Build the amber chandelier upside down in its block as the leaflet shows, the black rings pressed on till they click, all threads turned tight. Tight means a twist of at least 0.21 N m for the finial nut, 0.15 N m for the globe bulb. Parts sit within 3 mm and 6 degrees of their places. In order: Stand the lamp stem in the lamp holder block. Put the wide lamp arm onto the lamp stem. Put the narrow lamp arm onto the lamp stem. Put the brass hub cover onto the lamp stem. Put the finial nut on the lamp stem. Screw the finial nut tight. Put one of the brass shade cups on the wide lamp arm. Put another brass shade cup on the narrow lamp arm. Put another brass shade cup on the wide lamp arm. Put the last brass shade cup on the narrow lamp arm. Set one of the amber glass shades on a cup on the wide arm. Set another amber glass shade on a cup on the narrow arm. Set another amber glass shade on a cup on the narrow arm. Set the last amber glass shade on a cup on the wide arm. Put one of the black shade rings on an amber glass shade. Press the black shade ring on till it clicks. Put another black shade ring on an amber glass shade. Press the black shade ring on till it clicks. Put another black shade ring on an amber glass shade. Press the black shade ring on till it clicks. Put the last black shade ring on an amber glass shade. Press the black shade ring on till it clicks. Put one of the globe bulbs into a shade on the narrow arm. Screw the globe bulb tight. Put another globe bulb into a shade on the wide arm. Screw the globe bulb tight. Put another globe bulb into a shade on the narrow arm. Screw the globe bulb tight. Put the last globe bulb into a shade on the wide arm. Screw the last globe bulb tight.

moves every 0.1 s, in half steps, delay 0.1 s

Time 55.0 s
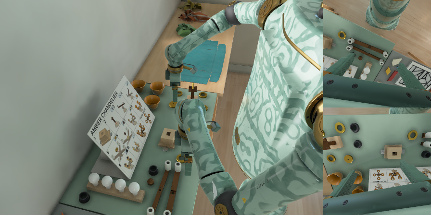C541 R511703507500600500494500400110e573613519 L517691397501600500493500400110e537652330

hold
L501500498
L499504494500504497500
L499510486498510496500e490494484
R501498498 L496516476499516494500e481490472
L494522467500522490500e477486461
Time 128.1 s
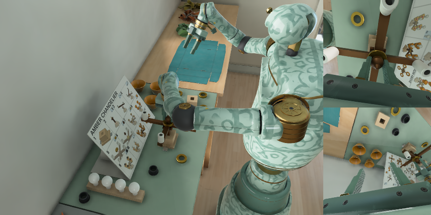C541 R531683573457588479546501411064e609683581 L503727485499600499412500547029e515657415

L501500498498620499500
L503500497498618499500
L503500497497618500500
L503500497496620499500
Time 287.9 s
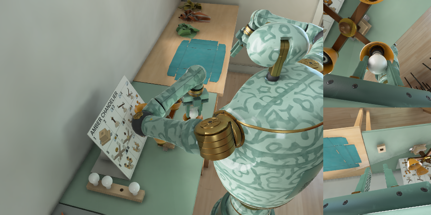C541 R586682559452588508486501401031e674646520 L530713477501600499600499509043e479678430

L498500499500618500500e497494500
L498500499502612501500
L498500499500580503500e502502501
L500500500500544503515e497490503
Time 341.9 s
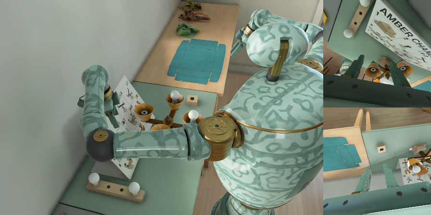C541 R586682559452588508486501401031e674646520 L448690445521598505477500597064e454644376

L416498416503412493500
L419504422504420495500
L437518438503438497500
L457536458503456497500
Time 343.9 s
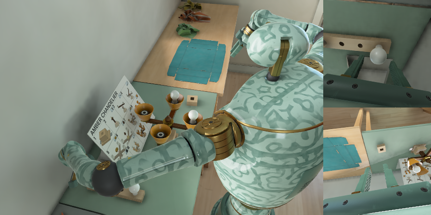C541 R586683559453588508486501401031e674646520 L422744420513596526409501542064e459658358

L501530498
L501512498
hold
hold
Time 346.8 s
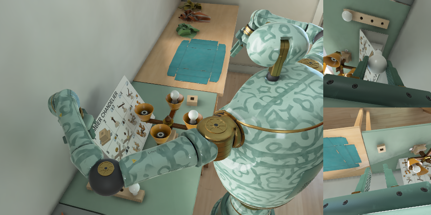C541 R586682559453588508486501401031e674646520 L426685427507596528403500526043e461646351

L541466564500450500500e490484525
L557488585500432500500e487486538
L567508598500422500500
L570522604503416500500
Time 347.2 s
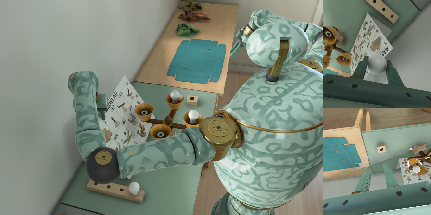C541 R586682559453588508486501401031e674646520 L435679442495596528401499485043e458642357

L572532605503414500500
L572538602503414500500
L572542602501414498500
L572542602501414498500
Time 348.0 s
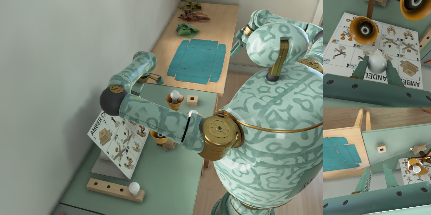C541 R586682559453588508486501401031e674646520 L466696485471596504482499402043e460632409

L536542547503458500500e540514574
L520544524501476498500
L507528508501490498500
L503512500
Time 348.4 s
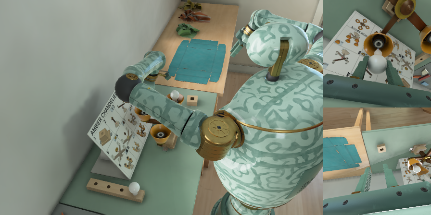C541 R586682559453588508486501401031e674646520 L473705494471596496509499400043e470634427

hold
hold
hold
L498502499
L500508500
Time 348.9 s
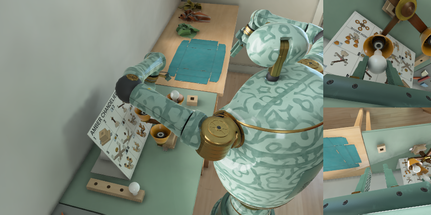C541 R586682559453588508486501401031e674646520 L473706494471596497509499400043e470635428

L500512500
L501512498
L501510498
L503510500
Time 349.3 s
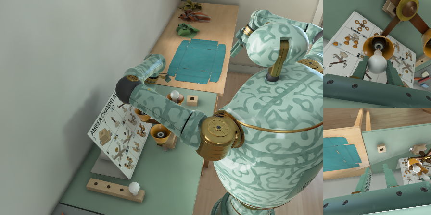C541 R586683559453588508486501401031e674646520 L473708494471596497509499400043e470636428

L503510500
L501510498
L500510500
L500512500
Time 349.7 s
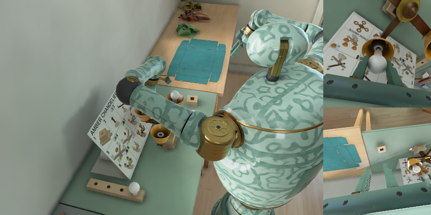C541 R586683559453588508486501401031e674646520 L473710494471596497509499400043e470638428

L501512498
L501510498
hold
hold
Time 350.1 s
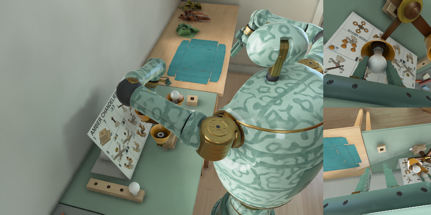C541 R586683559453588508486501401031e674646520 L473713494471596497509499400043e470639429

hold
L501500498500500500522
hold
hold
hold
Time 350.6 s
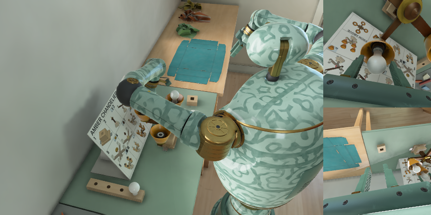C541 R586683559453588508486501401031e674646520 L473713494471596497509499400065e470640429

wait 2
L500500500502500488500
L502500501502500478500
L501500498501500473500
L503500500503500471500
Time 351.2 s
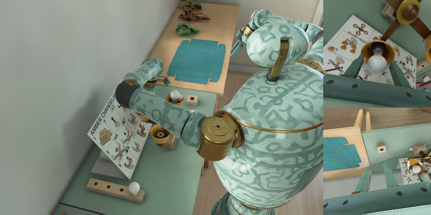C541 R586683559452588508486501401031e674646520 L473713494478598497509499400065e468641427

L503500500504500473500
L503500500503500474500
L501500498
hold
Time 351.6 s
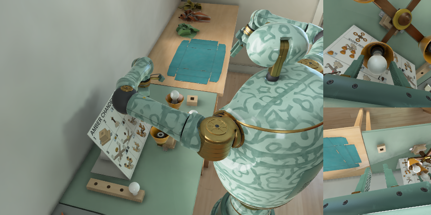C541 R586682559452588508486501401031e674646520 L474713494498600499509499400065e466644424

hold
L501498498500500500460
L501498498501500498460
L500498500500500500460
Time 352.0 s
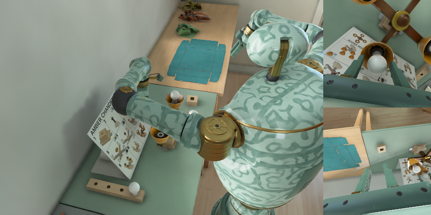C541 R586683559453588508486501401031e674646520 L474713494500600499509499400056e466644423

L500500500500500500490
L500500500500500500490
L501498498500500500490
hold
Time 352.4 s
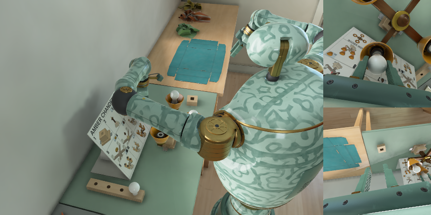C541 R586683559453588508486501401031e674646520 L474713494500600499509499400043e466645423

hold
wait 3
L500500500
L500502500
hold
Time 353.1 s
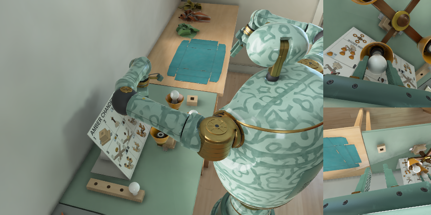C541 R586682559453588508486501401031e674646520 L474713494500600499509499400043e466644423

hold
L501502498500546500500
L501502498500594500500
L501502498500614500500
L501502498500616500500
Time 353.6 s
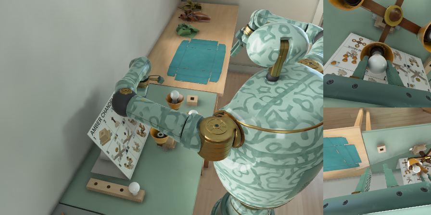C541 R586683559453588508486501401031e674646520 L474713494500600499477499403043e466647423

L501502498500616500500
L501502498500616500500
L500502497500616500500
L500502497498616499500
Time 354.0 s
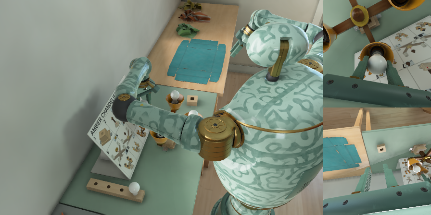C541 R586682559453588508486501401031e674646520 L474713494500600499412500452043e465652423

L501502498498618499500
L501502498500618500500
L501502498500616500500
L501504498498616499500
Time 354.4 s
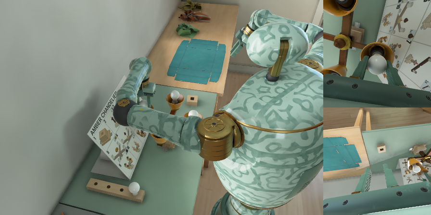C541 R586683559453588508486501401031e674646520 L474713494500600500406500535043e466657422

L501504498498614499500
L501502498500614500500
L503502497500616500500
L501502498500616500500
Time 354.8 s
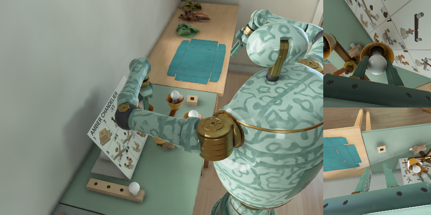C541 R586683559453588508486501401031e674646520 L474713494500600500463501593043e466662422

L501504498500616500500
L501504498500616500500
L501502498500618500500
L501502498500616500500
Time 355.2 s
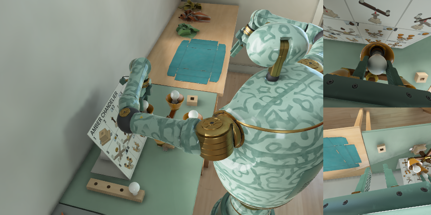C541 R586682559453588508486501401031e674646520 L474713494500600500545500589043e468666423

L501502498500616500500
L501502498500616500500
L501502498500616500500
L501502498500616500500
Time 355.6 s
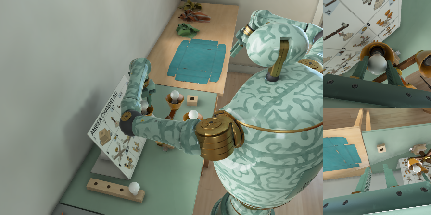C541 R586683559453588508486501401031e674646520 L474714494500600500597500525043e469670423

L501502498500614500500
L501502498500610500500
L501502498500580500500
L501502498500544500515
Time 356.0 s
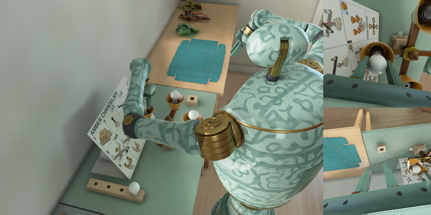C541 R586682559453588508486501401031e674646520 L474714494500600499584499445043e472674424

L501502498500518500500
hold
hold
hold
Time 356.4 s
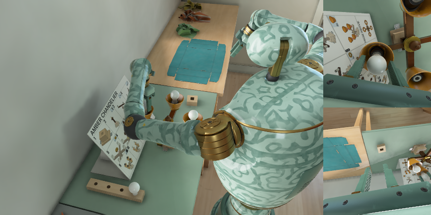C541 R586682559453588508486501401031e674646520 L474714494500600499571499430058e472675424

hold
L498498499500456500500
L498498499500410500500
L501498498500390500500e493484497
L501500498500390500500
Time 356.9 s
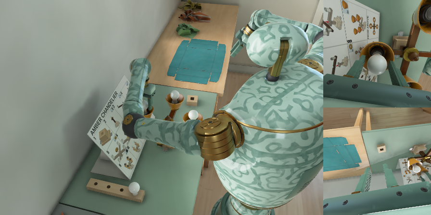C541 R586682559453588508486501401031e674646520 L474714494500600499594499465058e471673424

L500500500500390500500
L500500500500388500500
L500498500500388500500
L501498498500390500500
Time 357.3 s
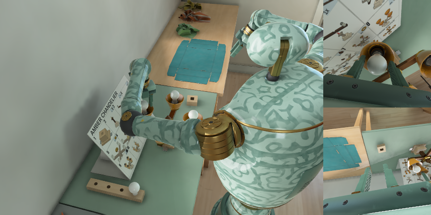C541 R586683559453588508486501401031e674646520 L474714494501600499590500544058e469670423

L501498498500390500500
L501498498500390500500
L500498500500390500500
L500500500500388500500
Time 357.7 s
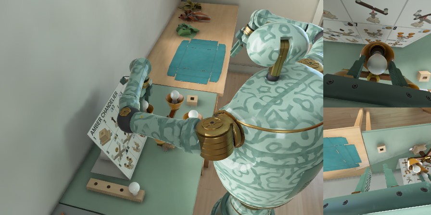C541 R586683559453588508486501401031e674646520 L474714494501600499530501595058e468665423

L498498499500388500500
L500498497500390500500
L501498498500390500500
L500500500500390500500
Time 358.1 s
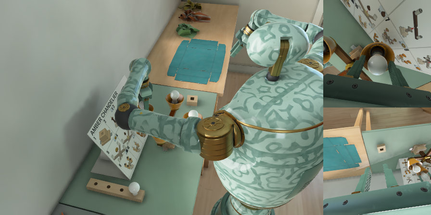C541 R586682559453588508486501401031e674646520 L474714494501600499450501587058e466661422

L500500500500390500500
L501498498500390500500
L501498498500390500500
L500498500500388500500
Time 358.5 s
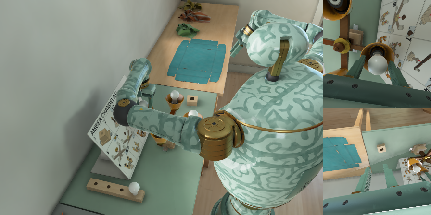C541 R586683559453588508486501401031e674646520 L474714494500600499403500524058e466656422

L500498500500390500500
L501500498500396500500
L501498498500426500500
L501498498500458500460
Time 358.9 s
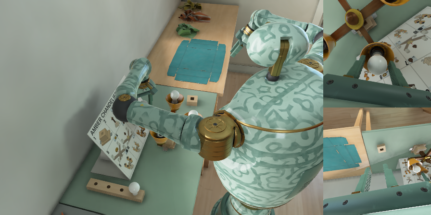C541 R586683559453588508486501401031e674646520 L474714494500600499414500450058e465652423

L500498500500482500460
L500500500500496500460
L501500498500500500490
L501500498500500500490
L501500498500500500490
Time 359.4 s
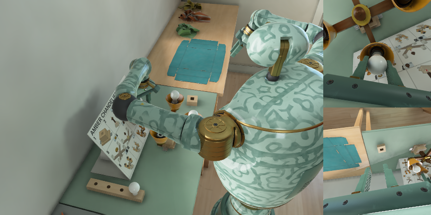C541 R586683559453588508486501401031e674646520 L474714494500600499421500439042e466651423

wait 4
L501500498500546500500
L501500498500590500500
L500500500500610500500
L500502500498610499500
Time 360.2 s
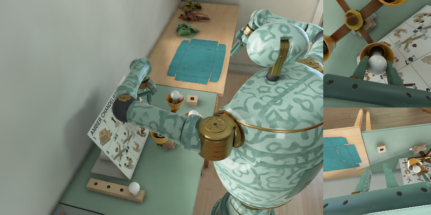C541 R586683559453588508486501401031e674646520 L474714494500600499406500467042e465652423

L500502500498610499500
L501500498500610500500
L501500498500612500500
L501500498500612500500
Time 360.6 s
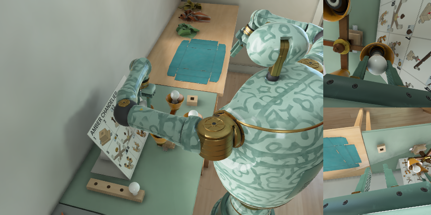C541 R586683559453588508486501401031e674646520 L474714494500600499411500545042e466657422

L501502498498610499500
L501502498498610499500
L501502498498610499500
L503500497500610500500
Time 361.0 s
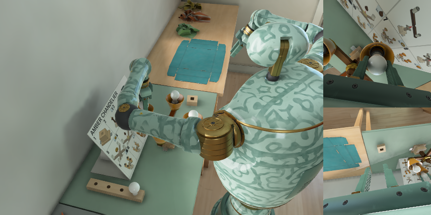C541 R586683559453588508486501401031e674646520 L474714494500600499472501596042e467662422

L503500497500610500500
L501502498498610499500
L501502498498610499500
L501502498500610500500
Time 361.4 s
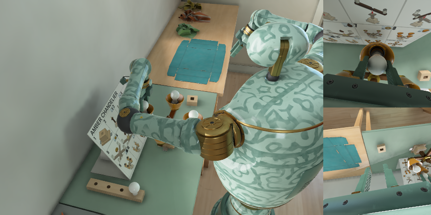C541 R586682559453588508486501401031e674646520 L474714494500600500550500587042e468666422

L501500498500610500500
L501500498500612500500
L501502498500610500500
L501500498500610500500e513526506
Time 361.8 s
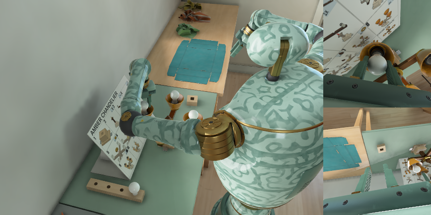C541 R586683559453588508486501401031e674646520 L474714494501600500597500523042e469670423

L501500498500610500500
L501500498500604500500
L500500500500576500500
L500500500500542500516
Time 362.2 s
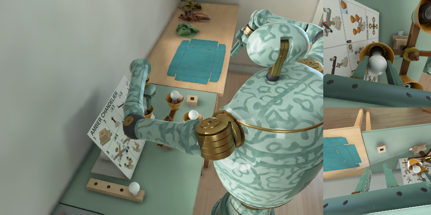C541 R586683559453588508486501401031e674646520 L474714494500600499585499447042e472675424

L500500500500518500500
hold
hold
hold
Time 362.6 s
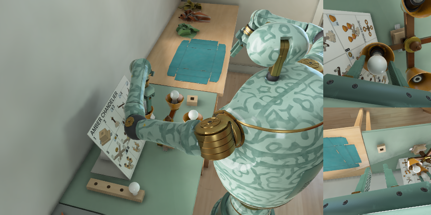C541 R586682559453588508486501401031e674646520 L474714494501600499572499431058e473676424

hold
L501500498500454500500
L501500498500408500500
L500498500500390500500
L500498500500390500500
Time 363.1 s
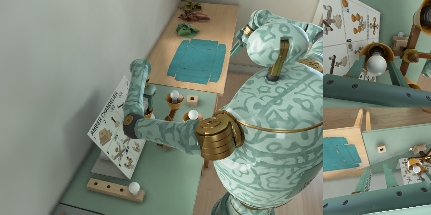C541 R586683559453588508486501401031e674646520 L474715494501600499594499467058e471674424

L501498498500388500500
L501498498500390500500
L498498499500390500500
L498500499500390500500
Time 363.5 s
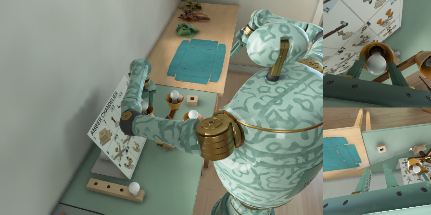C541 R586682559453588508486501401031e674646520 L474715494501600499589500546058e469669423

L501500498500390500500
L501500498500390500500
L500498500500390500500
L500498500500388500500
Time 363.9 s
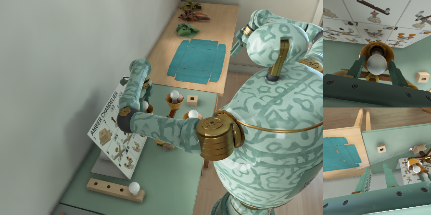C541 R586683559453588508486501401031e674646520 L474715494501600499528500596058e468665422

L501498498500388500500
L501498498500390500500
L501498498500388500500
L498498499500388500500
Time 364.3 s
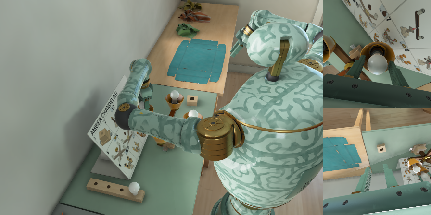C541 R586682559453588508486501401031e674646520 L474715494500600499448501586058e466661422

L498500499500390500500
L500498500500390500500
L501498498500390500500
L501498498500390500500
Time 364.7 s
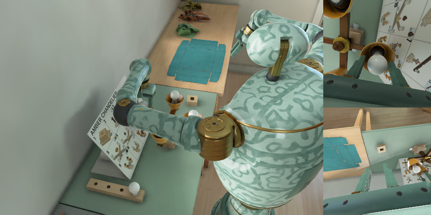C541 R586683559453588508486501401031e674646520 L474714494500600499402500521058e466656422

L500498500500388500500
L500500500501396498500
L500498500501426498500
L501498498500458500460
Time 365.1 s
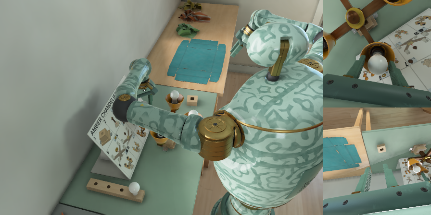C541 R586683559453588508486501401031e674646520 L474715494500600499415500447058e465652423

L501498498500482500460
L501500498500496500460
L501500498500500500490
L501500498500502500490
L501500498500502500490
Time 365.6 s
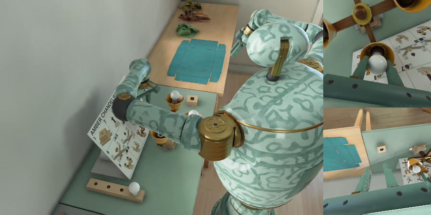C541 R586682559453588508486501401031e674646520 L474714494500600499423500437043e465651423

hold
hold
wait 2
L501500498500544500500
L501500498500590500500
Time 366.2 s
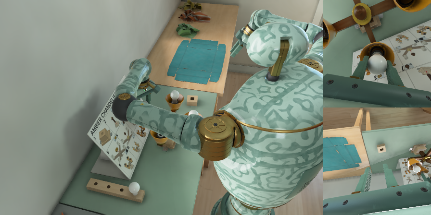C541 R586683559453588508486501401031e674646520 L474714494500600499420500440043e465651423

L500502500498610499500
L500502500498612499500
L501500498500610500500
L501500498500610500500
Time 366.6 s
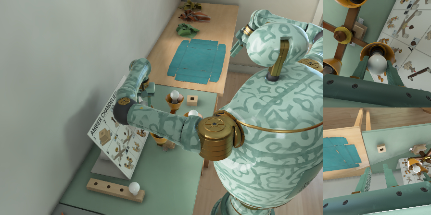C541 R586683559453588508486501401031e674646520 L474715494500600499401501514043e466655423

L501500498500612500500
L501500498500612500500
L501500498500610500500
L500500500500612500500
